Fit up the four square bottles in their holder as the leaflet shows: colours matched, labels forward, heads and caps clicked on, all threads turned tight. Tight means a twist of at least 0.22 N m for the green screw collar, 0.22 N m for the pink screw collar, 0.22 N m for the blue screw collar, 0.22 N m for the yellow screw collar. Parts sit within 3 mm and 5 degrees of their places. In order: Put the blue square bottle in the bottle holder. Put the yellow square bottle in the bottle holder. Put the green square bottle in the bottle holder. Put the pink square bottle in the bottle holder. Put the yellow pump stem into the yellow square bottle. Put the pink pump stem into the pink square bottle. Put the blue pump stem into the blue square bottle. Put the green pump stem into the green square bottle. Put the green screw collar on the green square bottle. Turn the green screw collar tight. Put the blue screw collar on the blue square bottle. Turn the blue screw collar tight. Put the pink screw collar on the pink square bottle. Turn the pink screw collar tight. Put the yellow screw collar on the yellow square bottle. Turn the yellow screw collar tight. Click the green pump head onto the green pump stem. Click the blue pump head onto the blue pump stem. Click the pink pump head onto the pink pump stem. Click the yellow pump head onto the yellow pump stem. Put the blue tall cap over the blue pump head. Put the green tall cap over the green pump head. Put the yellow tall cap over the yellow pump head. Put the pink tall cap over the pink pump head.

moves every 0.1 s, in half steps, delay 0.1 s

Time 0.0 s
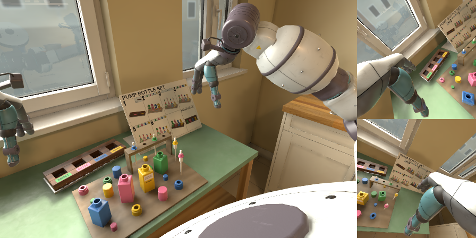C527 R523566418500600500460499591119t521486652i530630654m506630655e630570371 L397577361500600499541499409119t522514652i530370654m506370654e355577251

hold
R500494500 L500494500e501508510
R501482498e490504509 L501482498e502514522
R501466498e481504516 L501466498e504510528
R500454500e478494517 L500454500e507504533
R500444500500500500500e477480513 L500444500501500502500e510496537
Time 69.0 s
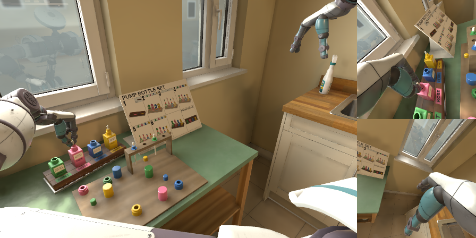C527 R625537459500600500475500597119t521486652i530630654m506630655e715554401 L390618424504600506485507401000t521456653i525433655m509445584e425567292

hold
Lt501501500i500499500
L500498500t501502500i500498500
L500494500t500506500i499494500
L501488502t500509500i499489499m500501504
L502480501500498500500t500510500i498488499m500501506
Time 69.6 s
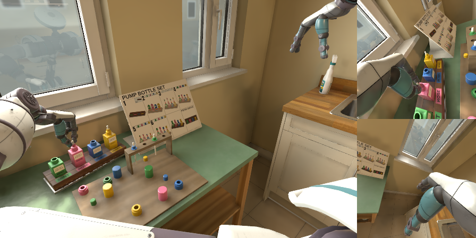C527 R625537459500600500475500597119t521486652i530630654m506630655e715554401 L390617424504600506485507401002t522459653i524430655m509445584e425567293

L506472500500496500500i499491500m500500503
L533470499499496502500t500503500m500500503
L566472498t500499500m500500503
L591480498501498502500
L599486497500496500500m499500502e496492464
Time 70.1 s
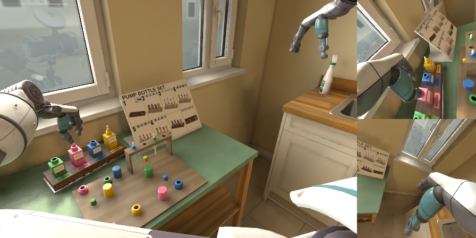C527 R624537459500600500475500597119t521486652i530630654m506630655e715554401 L397611425503600506487506401016t521468653i523417655m509446590e425565290

L603492498500496500500e498490469
L603494498m500500501
L603500498498498501500
L603500498
L603500498500498500500
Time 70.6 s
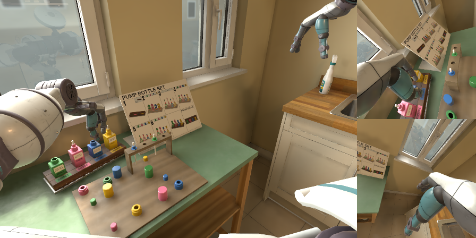C527 R625537459500600500475500597119t521486652i530630654m506630655e715554400 L423609424501600506490506401015t521467653i523417655m509446592e424564282

L601502499500496500500
L593506499e499494504
L581512498500498500500e498492509
L556518499
L531524500500500500500
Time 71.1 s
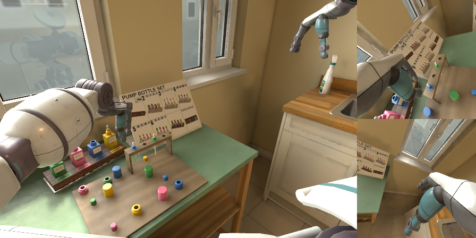C527 R625537459500600500475500597119t521486652i530630654m506630655e715554400 L448610424500600506493506400015t521467653i523417655m509446592e424563283

L513516501
hold
hold
hold
L499516498t500499500i500502500
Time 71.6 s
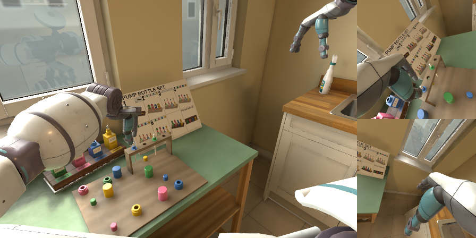C527 R625537459500600500475500597119t521486652i530630654m506630655e715554400 L452613424500600506493506400015t521467653i523417655m509446592e424564283

L498532499t500496500i500505500
L498538499
L498530499t500496500i501505500
L499518498t500497500i501505500
L500506500500502500500t500497500i501505500
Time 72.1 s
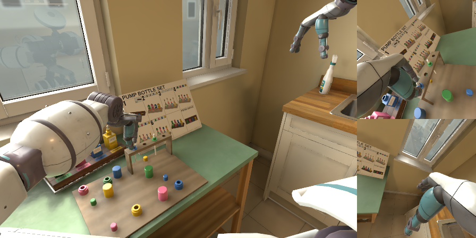C527 R625537459500600500475500597119t521486652i530630654m506630655e715554400 L452620423500600506493506400008t522463653i524423655m509446593e424566283

Lt499497500i500505500
Lt499496500i500505500
Lt500496500i501505500
L500500500t501496500i501506500
Lt500496500i500501500
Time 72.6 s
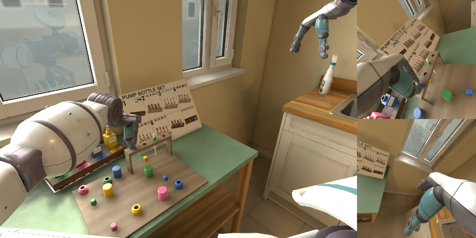C527 R625537459500600500475500597119t521486652i530630654m506630655e715554400 L452620424500600506492506400000t521457653i525430655m509446593e424566283

Lt500496500
Lt500499500i500505499
Lt501497499i502509498m500500498
Lt501493497i502513496m500501496
Lt501492497
L500498500m500500496
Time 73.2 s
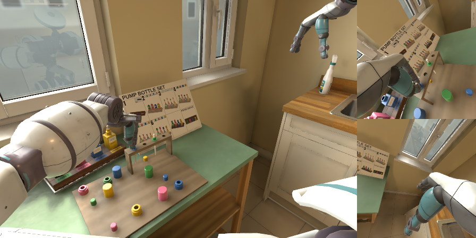C527 R625537459500600500475500597119t521486652i530630654m506630655e715554400 L452620424500600506492506400000t521456653i525433656m509446591e424566283

L499492498m500500496
L499476498m500500496
L499458498m500500496
L500434500
Re499500498 L498416501m500500496e502476506
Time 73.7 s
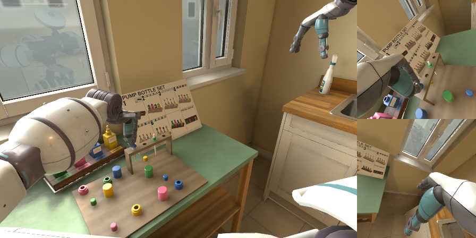C527 R625537459500600500475500597119t521486652i530630654m506630655e715554400 L452616424500600506492506400000t521456653i525434655m509446584e424565283

L483408507
L464416512500498500500t501494498i501506498m500499497
L436446522t501496499i501504499m500498499
L409474532498496501500m500499502
L395492533498496501500t501495499i501505498
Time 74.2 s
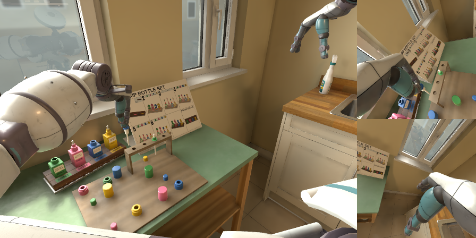C527 R625537459500600500475500597119t521486652i530630654m506630655e715554400 L445595426500600506493506400000t521456653i525433655m509445579e425560285

L393496534500496500500t501494499i501506498e505492532
L395496533t501493498i501507497m500500499e505492534
L397498533501496502500t501492498i501508498m500499498e507492540
L403506531501496502500i501509497m500499498e507496542
L413510530t501492498i501510497m500499498
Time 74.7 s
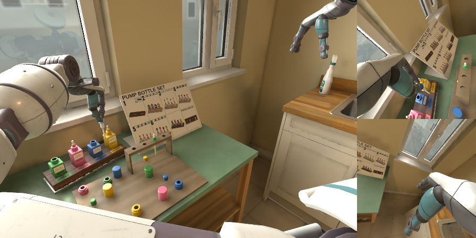C527 R625537459500600500475500597119t521486652i530630654m506630655e715554400 L417594434501600505496505400000t521456653i525433655m509445581e426559295

L439520521
L466526512501498504500t502491497
L485518504
hold
L502500499
